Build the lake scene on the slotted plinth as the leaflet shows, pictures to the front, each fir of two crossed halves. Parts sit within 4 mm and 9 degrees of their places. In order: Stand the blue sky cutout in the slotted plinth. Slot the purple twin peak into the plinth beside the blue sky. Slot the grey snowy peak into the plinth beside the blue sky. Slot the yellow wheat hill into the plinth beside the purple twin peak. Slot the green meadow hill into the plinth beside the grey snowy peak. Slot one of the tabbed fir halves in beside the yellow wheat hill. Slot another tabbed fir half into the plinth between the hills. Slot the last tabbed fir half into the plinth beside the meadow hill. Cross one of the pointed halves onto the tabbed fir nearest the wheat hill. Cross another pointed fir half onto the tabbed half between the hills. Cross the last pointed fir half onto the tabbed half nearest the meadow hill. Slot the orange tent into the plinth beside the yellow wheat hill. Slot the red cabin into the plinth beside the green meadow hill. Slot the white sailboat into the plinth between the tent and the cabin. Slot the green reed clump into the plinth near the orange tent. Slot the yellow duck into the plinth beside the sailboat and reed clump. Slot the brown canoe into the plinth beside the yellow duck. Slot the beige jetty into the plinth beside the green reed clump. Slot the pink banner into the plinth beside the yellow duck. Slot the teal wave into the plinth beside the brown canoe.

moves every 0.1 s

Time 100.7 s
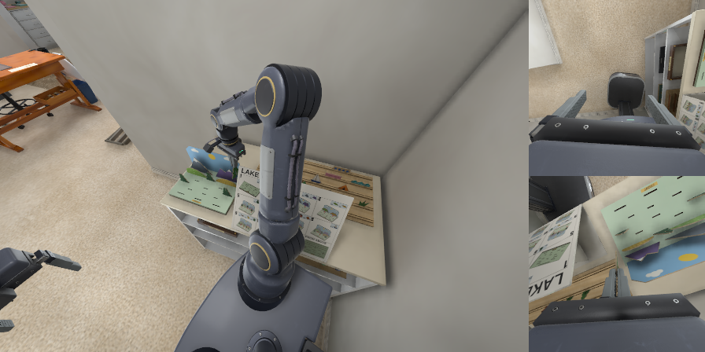C552 R467639374500600500420500561002e510538324 L386611259500600500553500585110e429533197 E442552

R477501484500482501500
R477504484500484500500
R478509484500486500500
R483514486500490500500
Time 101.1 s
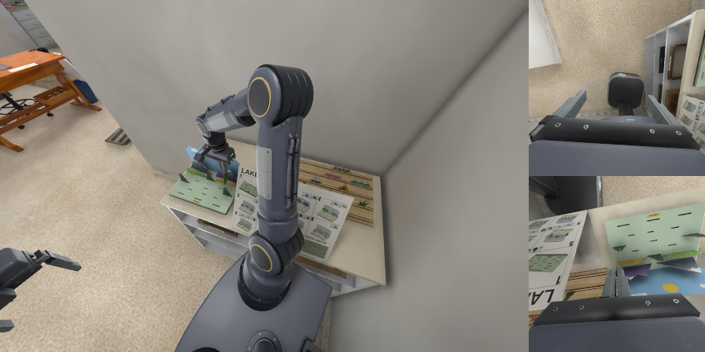C552 R457642368500600500408500539002e507539325 L386611259500600500553500585110e429533197 E442552

R490517490500494500500
R495516495
R499513497
R501507499
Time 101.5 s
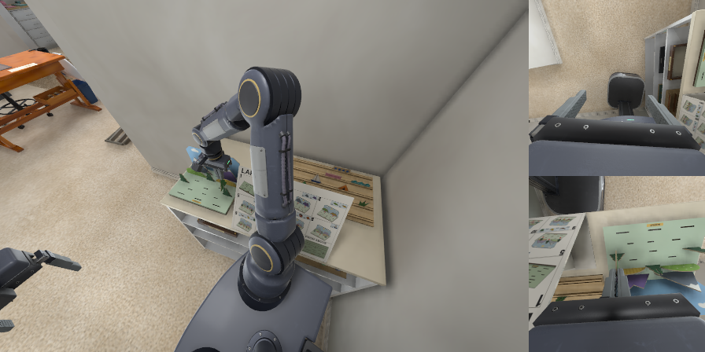C552 R454649365500600500406500534002e503540328 L386611259500600500553500585110e429533197 E442552

hold
hold
hold
R501502502
R502506505
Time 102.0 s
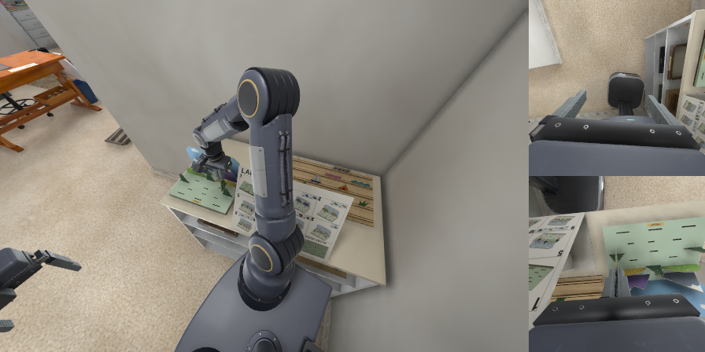C552 R454650366500600500406500534002e502541329 L386611259500600500553500585110e429533197 E442552

R502512504
R501516500
R501517498
R501516499
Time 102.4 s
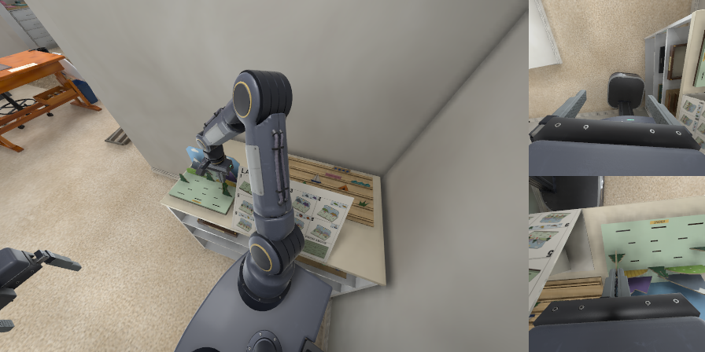C552 R455656367500600500406500534002e499543332 L386611259500600500553500585110e429533197 E442552

R500514499e496506509
R500511499
R501506499
hold
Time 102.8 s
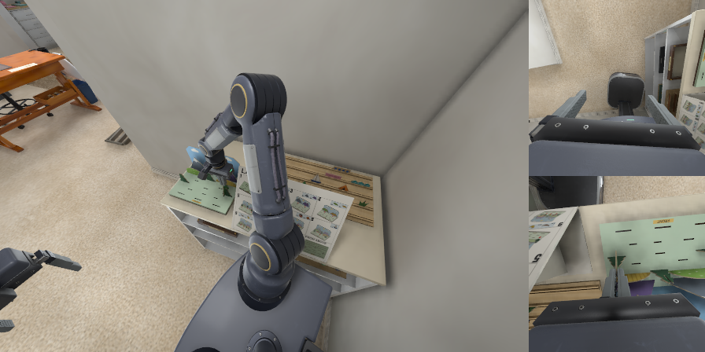C552 R455661367500600500406500534002e498545334 L386612259500600500553500585110e429533197 E442552

hold
R501506499
R500513499
R500516499
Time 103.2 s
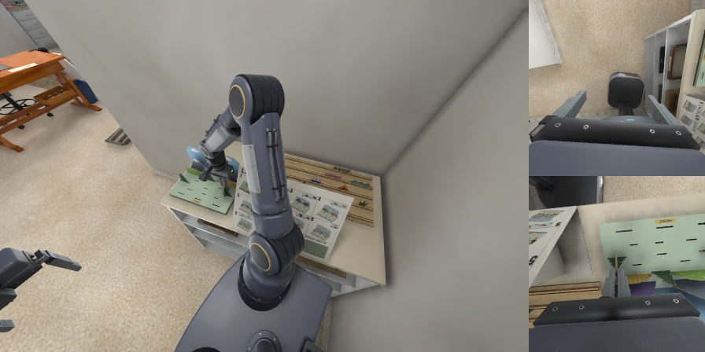C552 R455664367500600500406500534002e496546336 L386612259500600500553500585110e429533197 E442552

R501512499
R501508499
R501503500501500500511
R500501500
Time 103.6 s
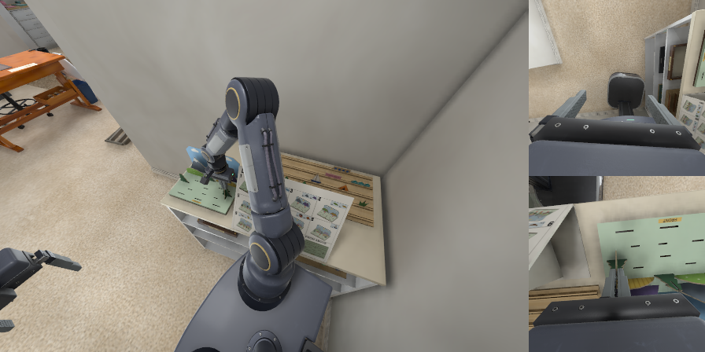C552 R455668367500600500406500535002e494548337 L386612259500600500553500585110e429533197 E442552

R500500499
hold
hold
hold
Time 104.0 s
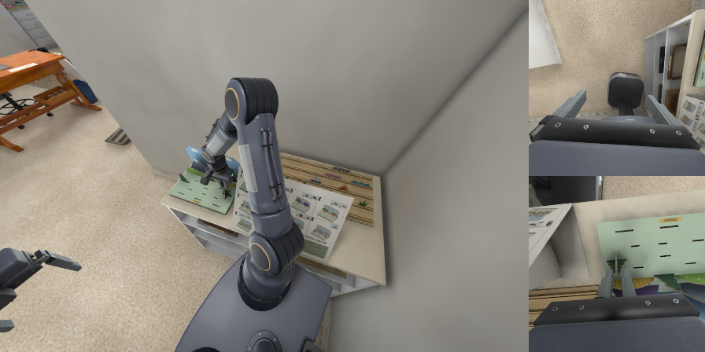C552 R455669367500600501406500534013e494548337 L386612259500600500553500585110e429533197 E442552

R501498499
R501492499
R500486500
R500480503
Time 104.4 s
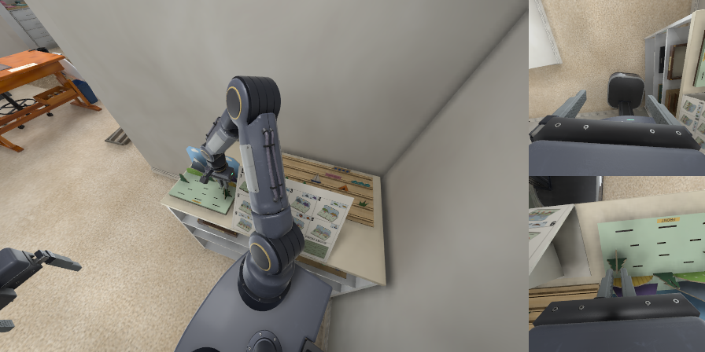C552 R455666367500600501406500534013e495547336 L386612259500600500553500585110e429533197 E442552

R501476507500501500500
R504470515500505500500
R508468523499509500500
R515470525500513500500
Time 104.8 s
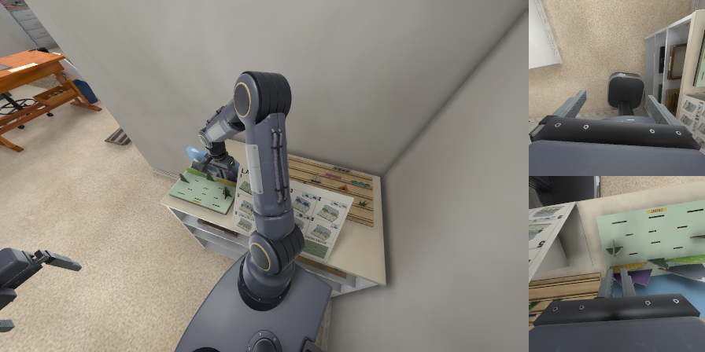C552 R456654374500600500409500541013e500544333 L386612259500600500553500585110e429533197 E442552

R519475523500516500500
R521482518500517500500
R523488515500517500500
R524493510500517500500
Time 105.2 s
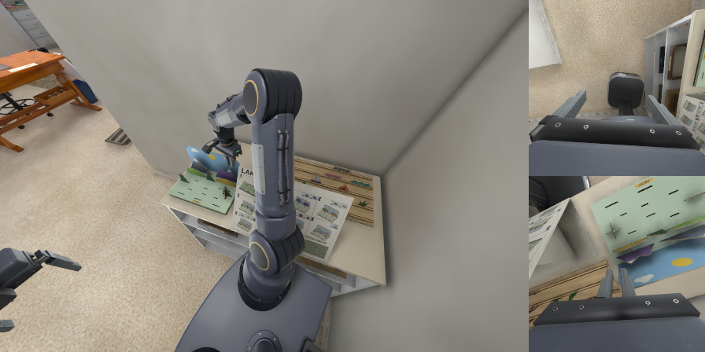C552 R465646382500600500422500562013e505542331 L386612259500600500553500585110e429533197 E442552

R525496508500518500500
R526498506500519500500
R525500503500518500500
R526501502500517500500
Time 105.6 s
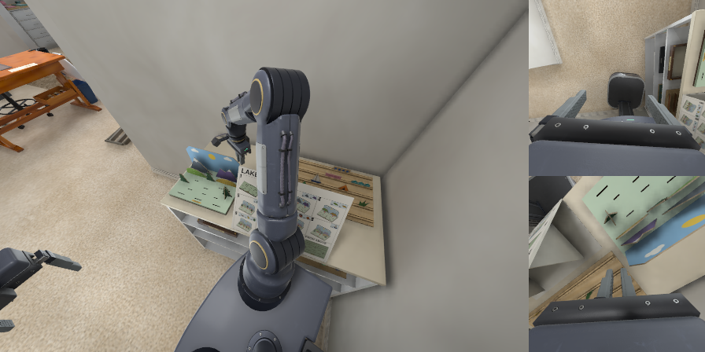C552 R476645385500600500441500581013e508541329 L386612259500600500553500585110e429533197 E442552

R527502501500517500509
R528504499500518500500
R528506498500518500500
R527507497501517500500
